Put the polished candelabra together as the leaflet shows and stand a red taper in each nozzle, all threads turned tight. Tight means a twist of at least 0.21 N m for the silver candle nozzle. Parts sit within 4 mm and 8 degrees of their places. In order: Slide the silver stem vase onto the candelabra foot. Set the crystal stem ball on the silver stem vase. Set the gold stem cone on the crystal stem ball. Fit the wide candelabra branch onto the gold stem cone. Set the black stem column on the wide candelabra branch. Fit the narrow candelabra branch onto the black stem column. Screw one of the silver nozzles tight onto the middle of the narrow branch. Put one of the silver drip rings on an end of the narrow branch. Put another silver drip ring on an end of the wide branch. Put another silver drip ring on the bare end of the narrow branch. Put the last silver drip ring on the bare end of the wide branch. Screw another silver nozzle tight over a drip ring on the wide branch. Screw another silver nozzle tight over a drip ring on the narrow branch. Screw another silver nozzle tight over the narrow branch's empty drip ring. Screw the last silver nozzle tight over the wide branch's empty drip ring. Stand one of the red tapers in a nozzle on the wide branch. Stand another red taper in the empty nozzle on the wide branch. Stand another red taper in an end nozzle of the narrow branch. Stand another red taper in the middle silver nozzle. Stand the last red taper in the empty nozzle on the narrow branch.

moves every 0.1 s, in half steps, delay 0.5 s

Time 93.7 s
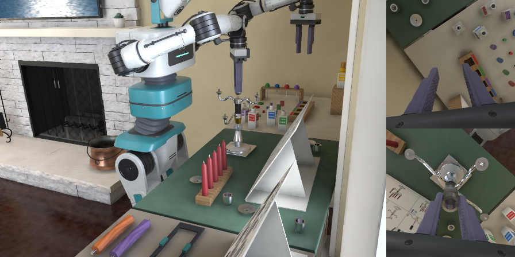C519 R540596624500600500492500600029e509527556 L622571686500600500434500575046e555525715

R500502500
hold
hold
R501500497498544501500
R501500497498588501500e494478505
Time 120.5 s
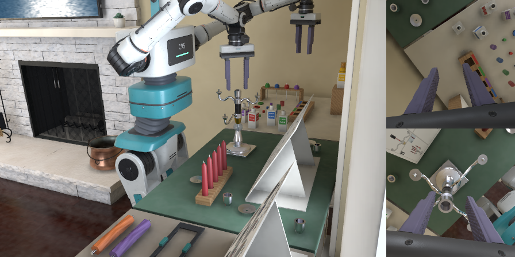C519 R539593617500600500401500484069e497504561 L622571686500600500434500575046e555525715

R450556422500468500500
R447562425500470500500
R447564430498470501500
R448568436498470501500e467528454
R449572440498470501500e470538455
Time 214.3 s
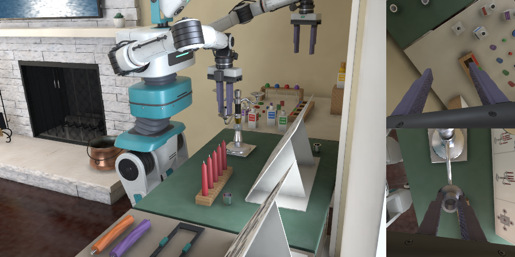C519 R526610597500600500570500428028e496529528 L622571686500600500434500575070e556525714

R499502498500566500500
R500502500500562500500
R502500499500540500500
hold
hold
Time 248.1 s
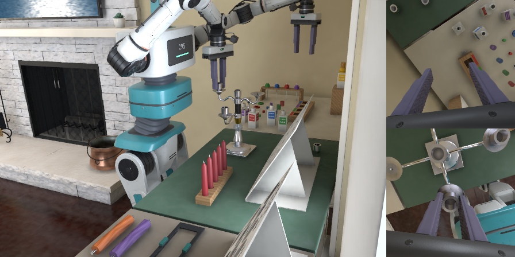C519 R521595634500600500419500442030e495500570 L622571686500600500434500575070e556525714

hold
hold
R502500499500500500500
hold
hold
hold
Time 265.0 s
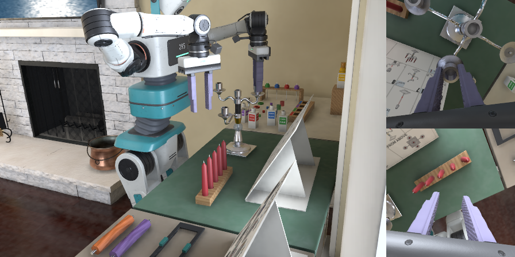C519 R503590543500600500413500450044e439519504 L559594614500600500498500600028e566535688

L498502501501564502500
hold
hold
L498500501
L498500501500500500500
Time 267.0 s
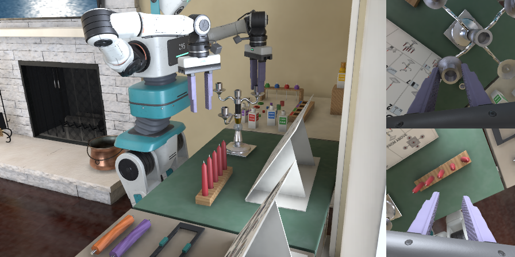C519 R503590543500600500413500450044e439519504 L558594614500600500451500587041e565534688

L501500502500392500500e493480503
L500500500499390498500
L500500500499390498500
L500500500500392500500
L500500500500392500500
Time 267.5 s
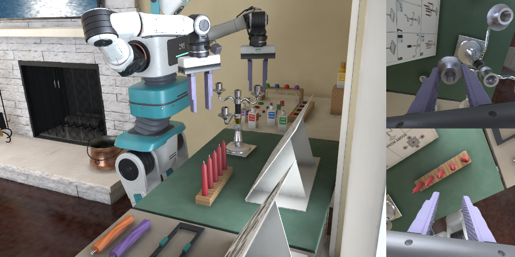C519 R503590543500600500413500450044e439519504 L558594613499600500400499502041e564530688

L500500500500392500500e490476498
L500500500500392500500
L500498500500390500500
L500498500500390500500
L500500500500392500500
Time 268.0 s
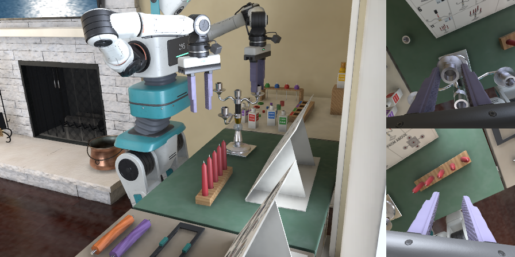C519 R503590543500600500413500450044e439519504 L558594613500600500448500414041e563525689

L500500500500392500500e489474496
L500500500500398500500
L500500500500436500500
hold
hold
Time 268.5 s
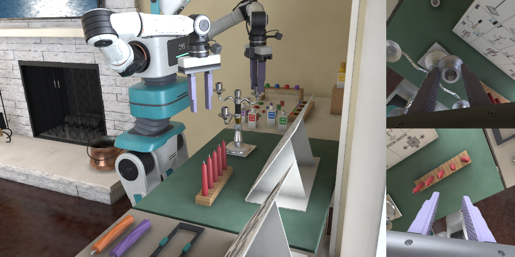C519 R503590543500600500413500450044e439519504 L558594613500600500548500412041e560520688

L500500500500500500476
hold
hold
hold
hold
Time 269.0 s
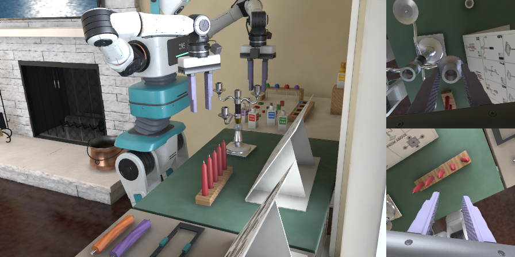C519 R503590543500600500413500450044e439519504 L559594614500600500589500455041e558515688

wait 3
L498500501500548500500
L498500501500594500500
L500500500500608500500
L500500500500608500500
L500500500500608500500
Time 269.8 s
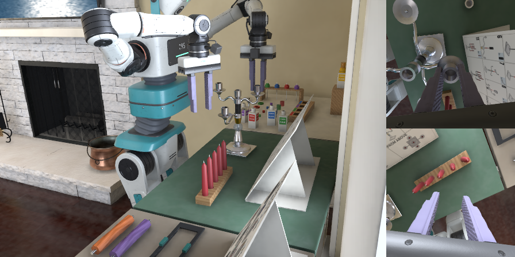C519 R503590543500600500413500450044e439519504 L559594613500600500589500455028e558515688

L500500500500610500500e506516499
L499500498500610500500
L499500498500608500500
L499500498500608500500
L499500498500610500500
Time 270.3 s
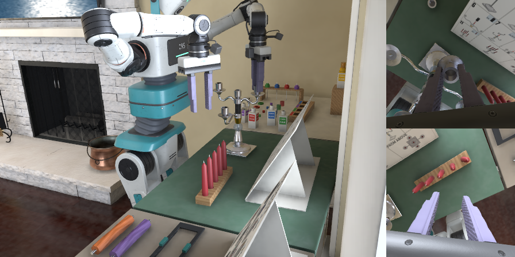C519 R503590543500600500413500450044e439519504 L559594614500600500523500403028e561520689

L499500498500610500500e505514496
L499500498500610500500
L499500498500610500500
L499502498500610500500
L499502498500608500500e504512498
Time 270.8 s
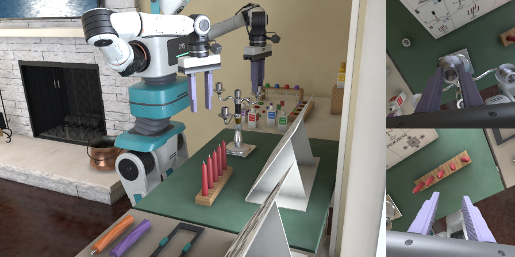C519 R503590543500600500413500450044e439519504 L559594614500600500427500431028e563526689

L499502498500608500500
L499502498500610500500
L497502499500610500500
L497502499500610500500
L497502499500610500500e503512496
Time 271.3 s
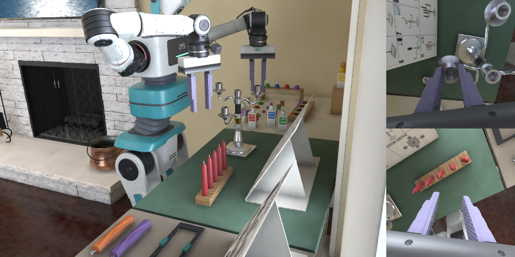C519 R503590543500600500413500450044e439519504 L559594614500600500404500529028e565531688

L497502499500610500500
L497502499500610500500
L497502499500610500500
L497502499500608500500e501506497
L497502499500608500500
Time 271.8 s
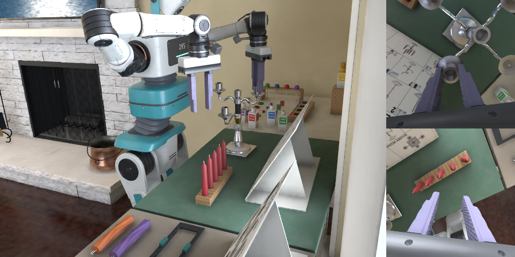C519 R503590543500600500413500450044e439519504 L559594614500600500477500597028e566535688

L497502499500602500513
L498502501500564500500
L498502501500522500500
hold
hold
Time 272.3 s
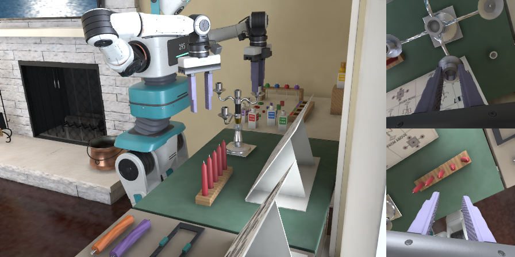C519 R503591543500600500413500450044e439519504 L559594613500600500573500569028e566538688

L500500500
L500500500502492499500
L500500500502454499500
L500500500500412500500
L502498499498394501500e497484504
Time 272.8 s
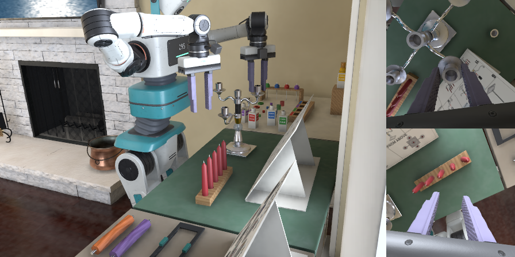C519 R503590543500600500413500450044e439519504 L558594614500600500593500536041e567540687

L502498499500392500500
L500500500500390500500
L500500500500390500500
L500500500500392500500
L499500498500392500500e496482500
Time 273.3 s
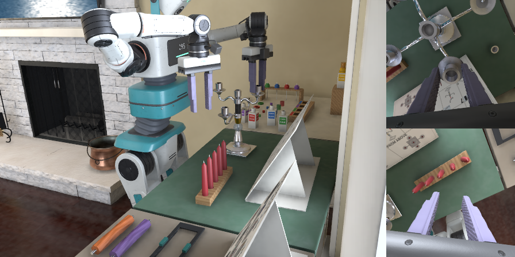C519 R503590543500600500413500450044e439519504 L558594614500600500568500573041e566539687

L500500500499390498500
L500500500499390498500
L500500500500392500500
L500500500500392500500e495480503
L500500500500390500500
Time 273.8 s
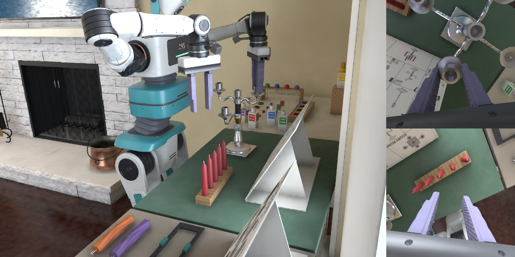C519 R503590543500600500413500450044e439519504 L558594613500600500471499596041e566536688

L500498500498390501500
L500500500500392500500
L500500500500392500500
L500500500499390498500
L500500500499390498500e492476502
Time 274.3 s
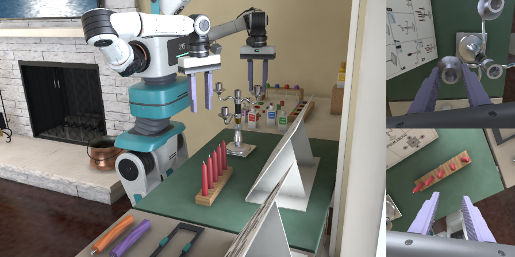C519 R503590543500600500413500450044e439519504 L559594613500600501403500523041e565531688

L500500500500392500500
L500500500500392500500
L500500500500390500500
L500500500500390500500e490476498
L498500501500392500500
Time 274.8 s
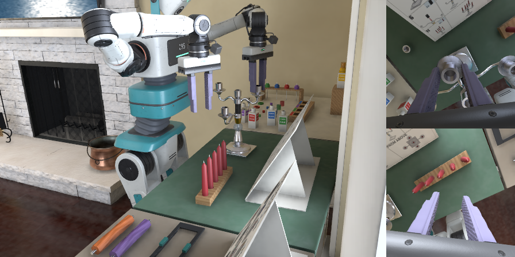C519 R503590543500600500413500450044e439519504 L559594613500600500432500427041e563527689

L500498500500392500500
L500500500500392500500
L500500500500398500500
L500500500500436500500
hold
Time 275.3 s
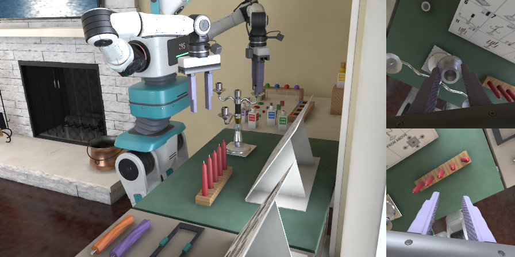C519 R503590543500600500413500450044e439519504 L559594613500600500529500404041e561521688

hold
L500500500500500500476
hold
hold
hold
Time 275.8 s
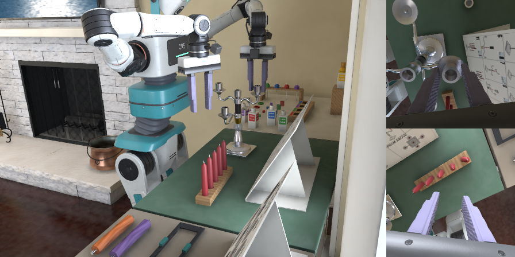C519 R503590543500600500413500450044e439519504 L558594613500600500589500455041e559516688

hold
hold
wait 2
L500500500500548500500
L500500500500594500500e507516501
L500500500500608500500
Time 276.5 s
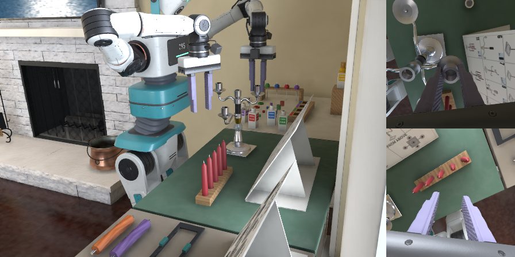C519 R503590543500600500413500450044e439519504 L559594613500600500589500455028e559516688

L500500500500608500500
L500500500500608500500
L500500500500610500500
L500500500500610500500e506516499
L500500500500608500500
L499500498500608500500
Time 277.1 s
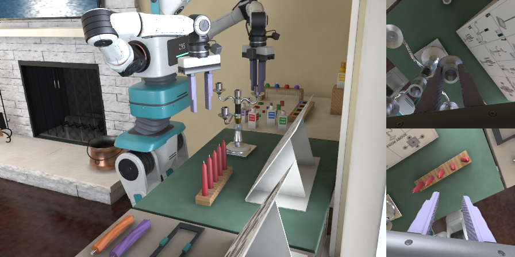C519 R503590543500600500413500450044e439519504 L559594613500600500551500414028e560519688

L499500498500610500500
L499500498500610500500
L499500498500610500500e505514496
L499500498500610500500
L499500498500608500500
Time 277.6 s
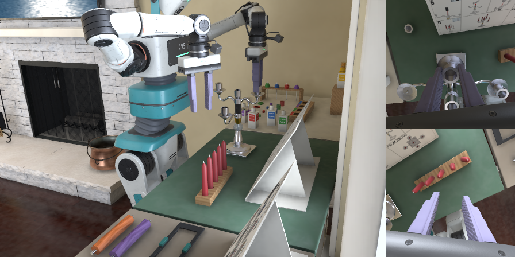C519 R503590543500600500413500450044e439519504 L558594614500600500452500412028e563525689

L499500498500608500500
L499500498500610500500e503510496
L499500498500610500500
L497500499500610500500
L497500499500610500500
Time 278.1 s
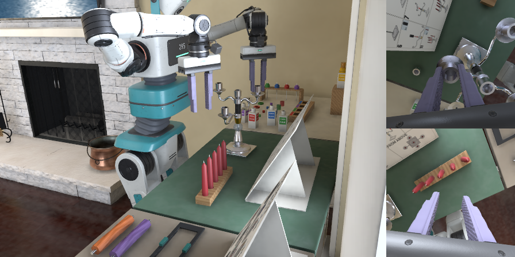C519 R503590543500600500413500450044e439519504 L559594614500600500400500498028e564530689

L497500499500610500500
L497500499500610500500e502508495
L497500499500610500500
L497500499500608500500
L497500499500608500500
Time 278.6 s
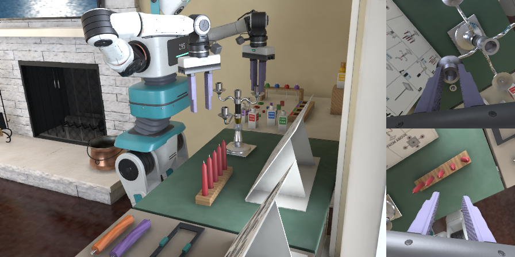C519 R503590543500600500413500450044e439519504 L559594614500600500448500586028e565534688

L497500499500610500500
L497500499500602500513e501506497
L498500501500564500500
hold
hold
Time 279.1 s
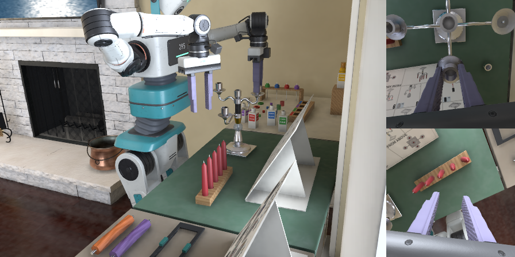C519 R503590543500600500413500450044e439519504 L559594613500600500548500588028e566538687

L498500501500500500500
hold
L500502500500492500500
L500500500500456500500
L500500500500418500500
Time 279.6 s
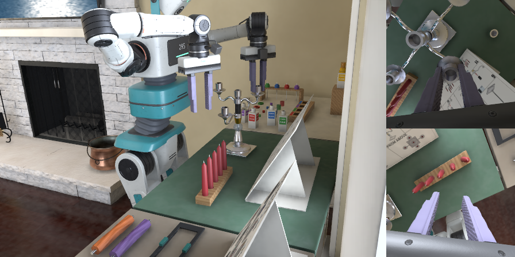C519 R503590543500600500413500450044e439519504 L559594613500600500593500536031e567540687

L500500500500400500500
L502500499500398500500e497484504
L502500499500398500500
L500500500500398500500
L498500501500398500500
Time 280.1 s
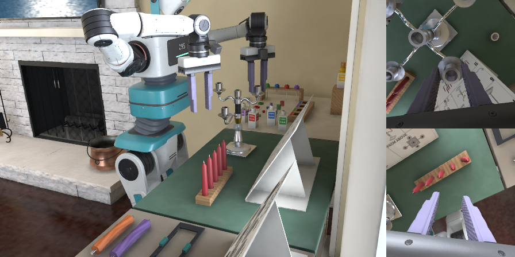C519 R503590543500600500413500450044e439519504 L558595613500600500587500549041e567540687

L500500500500398500500
L500500500500398500500e496482500
L500500500500398500500
L500498500499398498500
L500500500499398498500
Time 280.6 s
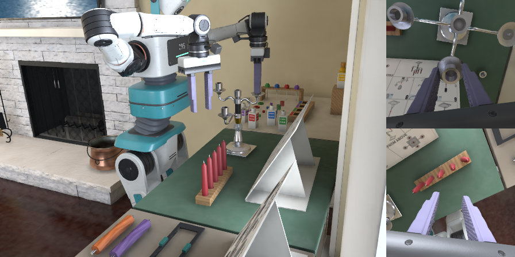C519 R503590543500600500413500450044e439519504 L559595613500600500509500600041e566537687

L500500500500398500500
L500500500500398500500e495482503
L500500500500398500500
L500500500500398500500
L502500499499398498500
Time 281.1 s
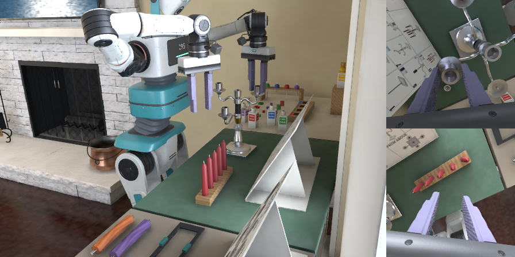C519 R503590543500600500413500450044e439519504 L558595613500600500422500563041e565533688

L500500500499398498500
L498498501500398500500e494480501
L500500500500404500500
L500500500500440500500
L500500500
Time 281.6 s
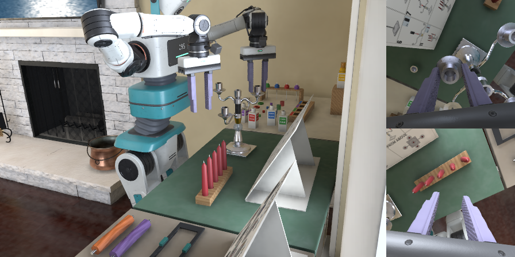C519 R503590543500600500413500450044e439519504 L558595614500600501404500471041e564529688

hold
L500500500500500500476
hold
hold
hold
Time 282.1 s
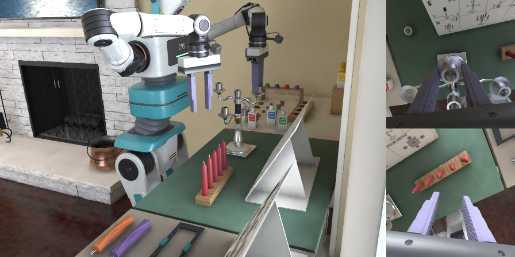C519 R503590543500600500413500450044e439519504 L558594614500600501458500409041e563525688

hold
hold
hold
hold
L499500498500548500500
